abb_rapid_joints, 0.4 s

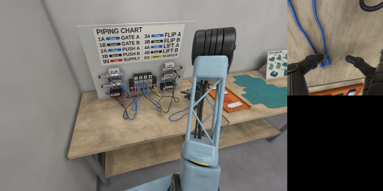R joints 24 35 -17 105 24 28 -57, 641 -428 29, 22 -13 -97, 98 2 22, 59, tips 0 -43 167, 30 124 157, 0 40 169, -30 125 157. Torso joints 469. Base. Head -16 40. Camera 22 179 750, 74 -21 -64, -28 -96 0
MoveAbsJ [24.3,35.3,-16.6,105.0,24.3,27.9,-57.5], vmax, fine, tool0;
g_MoveTo 59.3;
Set_thumb [0.0,-42.7,167.0];
Set_index [30.3,124.4,157.0];
Set_middle [0.0,39.9,168.8];
Set_ring [-30.3,124.8,156.8];
Set_torso [469.2];
Set_base [0.0,0.0,0.0];
Set_head [-16.1,40.0];

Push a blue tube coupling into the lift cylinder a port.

MoveAbsJ [28.3,34.6,-15.3,106.3,24.6,27.2,-61.0], vmax, fine, tool0;
g_MoveTo 59.5;
Set_thumb [0.0,-42.4,166.8];
Set_index [30.3,124.5,157.0];
Set_middle [0.0,39.9,169.1];
Set_ring [-30.3,124.3,157.6];
Set_base [0.1,0.0,0.0];
